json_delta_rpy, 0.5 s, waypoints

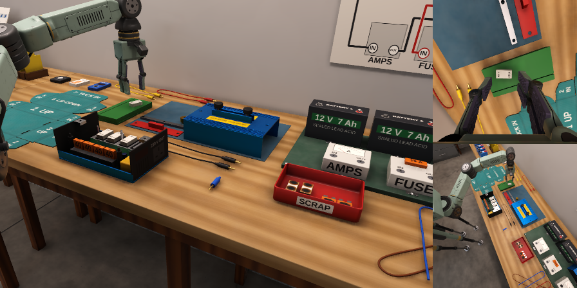R 819 157 887, 0 0 -100, -94 33 0, 51. Base. Camera 9 -541 1209, 80 39 -45, 45 -89 3

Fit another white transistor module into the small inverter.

{"arm": {"position": {"x": 0.7, "y": -1.0, "z": -7.3}, "rotation": {"roll": 0.3, "pitch": -0.2, "yaw": -0.2}}, "base": {"forward": 0.0, "left": 0.1, "turn_left": 0.0}}
